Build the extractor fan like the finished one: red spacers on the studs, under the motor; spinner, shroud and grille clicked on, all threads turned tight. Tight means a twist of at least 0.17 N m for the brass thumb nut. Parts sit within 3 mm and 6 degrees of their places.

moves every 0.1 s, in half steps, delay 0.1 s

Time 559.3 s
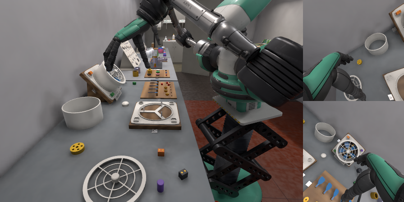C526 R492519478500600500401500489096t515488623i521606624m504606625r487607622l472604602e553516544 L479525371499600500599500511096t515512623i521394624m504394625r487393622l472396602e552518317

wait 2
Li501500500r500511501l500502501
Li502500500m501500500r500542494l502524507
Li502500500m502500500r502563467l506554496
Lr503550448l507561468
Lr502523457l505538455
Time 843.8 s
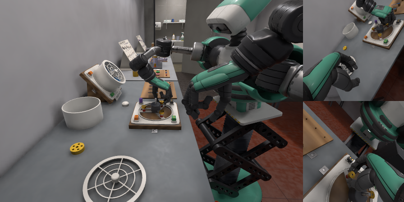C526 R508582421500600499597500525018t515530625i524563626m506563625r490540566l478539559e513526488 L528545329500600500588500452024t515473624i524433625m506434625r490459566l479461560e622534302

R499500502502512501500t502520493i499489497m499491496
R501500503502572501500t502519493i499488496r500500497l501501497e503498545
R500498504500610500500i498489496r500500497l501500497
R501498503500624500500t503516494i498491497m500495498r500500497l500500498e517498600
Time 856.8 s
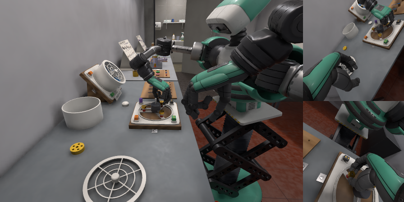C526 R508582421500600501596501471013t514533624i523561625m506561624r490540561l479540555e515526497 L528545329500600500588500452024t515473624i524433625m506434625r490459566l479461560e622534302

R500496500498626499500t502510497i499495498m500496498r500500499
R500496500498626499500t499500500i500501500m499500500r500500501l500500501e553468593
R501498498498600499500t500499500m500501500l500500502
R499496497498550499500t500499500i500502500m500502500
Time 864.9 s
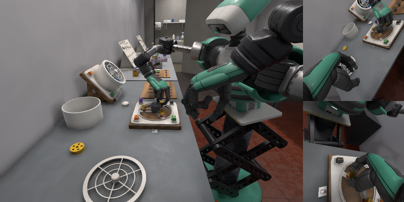C526 R508582421500600500586500449019t515529624i523565625m506563625r490541559l478540554e519525509 L528545329500600500588500452024t515473624i524433625m506434625r490459566l479461560e622535302

R503500499502374501500t500501500i500498500r500499507l501499506
R502498501502374501500t501507499i500497500m500498500r500500506l501499505e487492400
R502500501502400501500t500501500i500499500m501499500
R500500500502448501500t501503500i500498500
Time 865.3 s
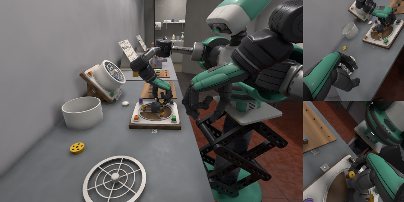C526 R508582421500600499594500534017t515531624i523563625m506563625r491540565l479539559e513526488 L528545329500600500588500452024t515473624i524433625m506434625r490459566l479461560e622534302

R499500502502510501500t501513496i499493498m500495498r499500498l500500498
R499500502501570498500t502522492i498488496m499491496r499500497e503500545
R499500502501610498500t501514495i499493497m499495498l501500497
R501498503501624498500t502514495i499492497r500500497e517498600
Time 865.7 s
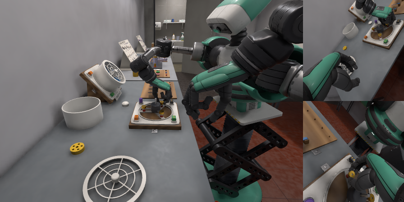C526 R508582421500600500599500515013t514533623i523562625m506560624r490540563l479539557e513526487 L528545329500600500588500452024t515473624i524433625m506434625r490459566l479461560e622534302

R502498501500626500500t503517494i499490497m500495498r500500497l501501497
R502496501500626500500t504520493i498489497m500494497e536488608
R502496501498626499500t505522491i498488496m500492496r500501497l500500498e546478603
R502498501498626499500t506524491l500500498
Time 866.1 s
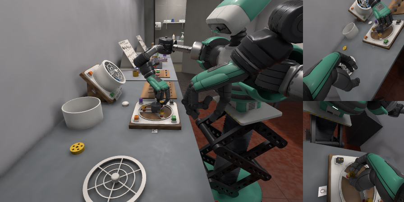C526 R508582422500600501574501432012t512533623i524561625m506560624r490540560l479540554e518525508 L528545329500600500588500452024t515473624i524433625m506434625r490459566l479461560e622534302

R501498498498600499500t508523491i498490496r500501497l500500498e543468563
R501496498496550498500t508521492m500493497l500501498
R501496498498514499500t508520493i498491497r500501498
Rt508519493i498492497m500494498l500501499
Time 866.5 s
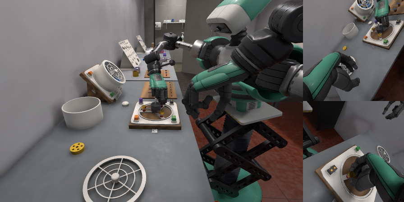C526 R508582422501600499526499403012t511534623i524561625m506560624r490541557l479540552e526520521 L528545329500600500588500452024t515473624i524433625m506434625r490459566l479461560e622534302

Rt508518494r500501499l500501499
Rt504509498i499496499m500497499
Rt499500500i501500500m500500499r500499500l500499501
Rt500499500i500501500m500501500r500499501l500499501
Rt500499500i500502500m500502500
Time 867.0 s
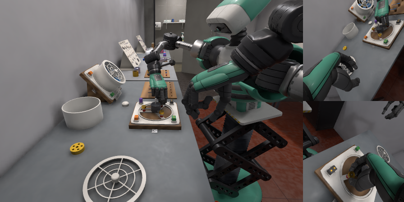C526 R508582421501600499526499403014t511532624i524561625m506561624r490542556l478541551e527520521 L528545329500600500588500452024t515473624i524433625m506434625r490459566l479461560e622534302

R500500500502476501500t501499499i500502500m500502500
R500502500501430503500i500502500m500502500e468524457
R499502497499396502500i500501500m500501500
R499502497500384500500e454524412
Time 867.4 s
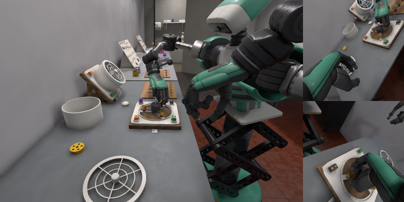C526 R508582422500600500546501411018t511530623i524564625m506563624r490541557l478541552e524522518 L528545329500600500588500452024t515473624i524433625m506434625r490459566l479461560e622534302

R501500498500382500500
R503500499500380500500t500499500r500500501l501500501e467506396
R502502501502382501500t502498501i500501500m500501501r500499502l501498502
R500500500502382501500m500502501l501498503e484496403
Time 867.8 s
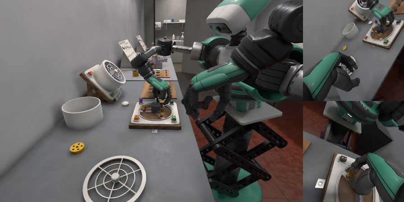C526 R508582421500600499597500474019t512530623i524564625m506563624r490541557l478541552e515526499 L528545329500600500588500452024t515473624i524433625m506434625r490459566l479461560e622534302

R500500500502406501500r500500502
R498500499502452501500i500501500r500500502
R499500502502486501500t501500500m500501500r499501504l500501504
hold
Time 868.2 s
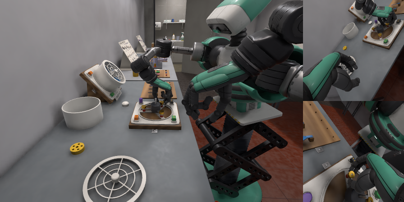C526 R508582421501600500593500536022t514528624i524565625m506565625r491540560l479539555e513526485 L528545328500600500588500452024t515473624i524433625m506434625r490459566l479461560e622534302

Rr500500503
Rt501504501i500497501m500496501r500499503l500500502
R499500502
R500500504t501504500i500496500m500495500
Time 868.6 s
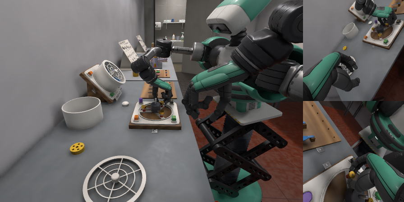C526 R508582421501600500593499537022t514528624i524565625m506565625r490540564l479539559e513526485 L528545329500600500588500452024t515473624i524433625m506434625r490459566l479461560e622534302

Rt501505499i500497499
Rt502516495i499492498m499493497r500500498l501500499
Rt504528489i498487495m499488494r500500497l501500497
Rt505534484i497484494m499485492
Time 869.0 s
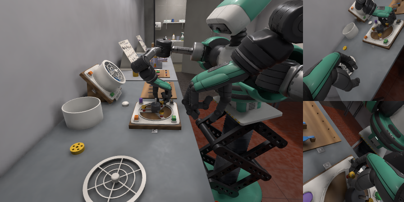C526 R508582422500600500593500537015t514531624i524561625m506561625r490540565l479539559e513526485 L528545329500600500588500452024t515473624i524433625m506434625r490459566l479461560e622534302

Rt505533485r500500497l501500497
R502500501500506500500r500500497
R502500501500516500500t506531486m500486493l500500498
R502498501500526500500t506529488i498486495m500487494r500500497l500500498
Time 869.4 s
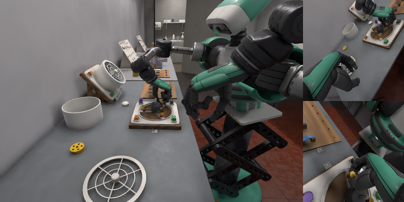C526 R508582422500600500594500535012t513533624i523560625m505560624r490540561l479539556e513526486 L528545329500600500588500452024t515473624i524433625m506434625r490459566l479461560e622534302

R502498501500528500500t506526490i498488496m500488495l500500498
R502500501500528500500t506524491i498489496m499489495r500501497l500501498e502496520
R502500501500530500500t507522492i498491497m499491496l500501498
R502498501500530500500t507519493i499492497m499492496
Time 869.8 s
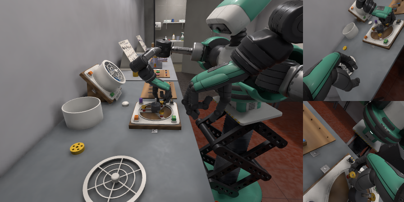C526 R508583422500600500598500518012t511533624i523560625m506560625r490540558l479540553e513527489 L528545329500600500588500452024t515473624i524433625m506434625r490459566l479461560e622534302

R500498500498528499500t507518495i499493498m500492497r500501499l500501499
R500500500498528499500t507517495l500501499
R502498501500528500500t508519494i498492497r500502499l500501499
R502500501500528500500t508518494i498492497e505496524
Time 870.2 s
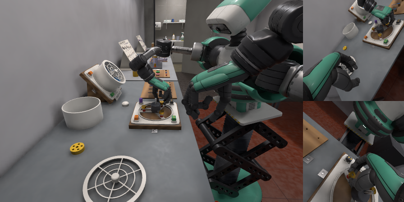C526 R508582422500600500600500497013t512532624i524560625m506561625r490541557l478541551e514527494 L528545329500600500588500452024t515473624i524433625m506434625r490459566l479461560e622534302

R500500500500528500500t508517494i498493497
R500498500500530500500t508517495
R500500500500530500500t508518494
R500500500500528500500t509522492i498491497m499489495
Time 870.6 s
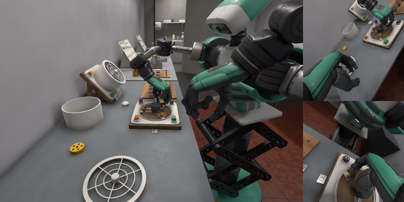C526 R508582422500600500597500477014t512532624i523560625m506561625r490543556l478542551e515527499 L528545329500600500588500452024t515473624i524433625m506434625r490459566l479461560e622534302

R501498498500528500500t509524492i498490497e508492523
R501498498500528500500t509524491m499488494
R501498498498528499500
R500500500498522499500m500489495
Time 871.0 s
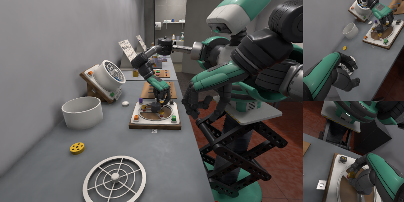C526 R508582422500600501591500458013t513532624i523559625m506561625r490543556l478542551e517526503 L528545329500600500588500452024t515473624i524433625m506434625r490459566l479461560e622534302

R499498497500512500500t506521492i499492497
hold
Rt504520493
Rt503520493
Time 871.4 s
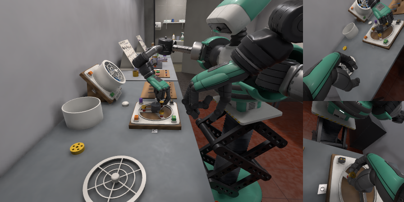C526 R508583422501600500586500450012t516533624i524558625m507561625r490543556l478542551e518526506 L528545329500600500588500452024t515473624i524433625m506434625r490459566l479461560e622534302

R499500497499506502500
R497500497499516502500
R498500495500522500500
R498500495500524500500
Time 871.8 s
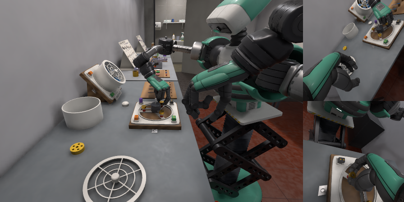C526 R508583422500600500583500444012t516533624i524558625m507562625r490543556l478542551e518526507 L528545329500600500588500452024t515473624i524433625m506434625r490459566l479461560e622534302

R497500497498524499500e508494518
R497500497497526501500
R497500497499526502500t504520493i498494498
R497500497500524500500
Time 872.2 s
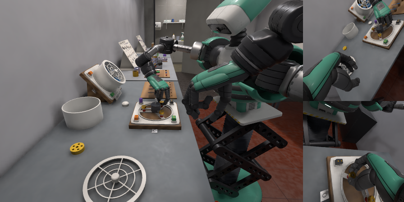C526 R508583422500600500572499430012t515533624i524558624m507562625r490543556l478542551e520525511 L528545329500600500588500452024t515473624i524433625m506434625r490459566l479461560e622535302

R497500497500520500500t503510497i499497499m499494497
Rt501500500i500499500m500499500
Rt501499500i500501500m500501500
R497500497t501499500i500502500m501502500
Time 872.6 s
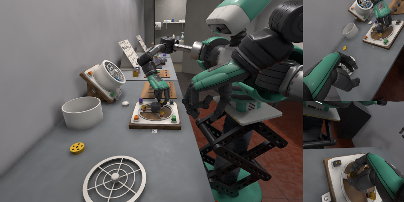C526 R508583422501600500564500423014t513531624i524559625m507562626r490543556l478542551e521525514 L528545329500600500588500452024t515473624i524433625m506434625r490459566l479461560e622535302

Rt501499500i500502500m500503500
Rt501498500i500502500m500503500
Rt501496500i499506500m500504500r500500503l500499503
Ri499507500r500499504
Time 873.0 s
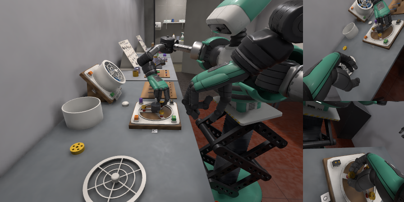C526 R508583421500600500564500423020t514529624i524562625m507566625r490543556l478541551e521525514 L528545329500600500588500452024t515473624i524433625m506434625r490459566l479461560e622535302

Rm500501500r500497504l501498506
Ri500501500r500498505l501499506
R501500498r500499505l500499505
Rl500500506
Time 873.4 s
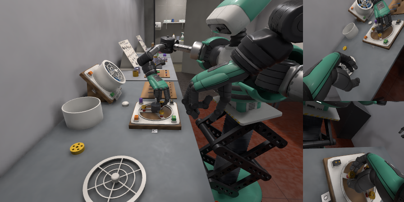C526 R508582422500600499563499423027t515526624i524568625m507567625r490540562l479539557e521525514 L528545329500600500588500452024t515473624i524433625m506434625r490459566l479461560e622535302

Rl500500505
Rr500500502l500501505
hold
hold
hold
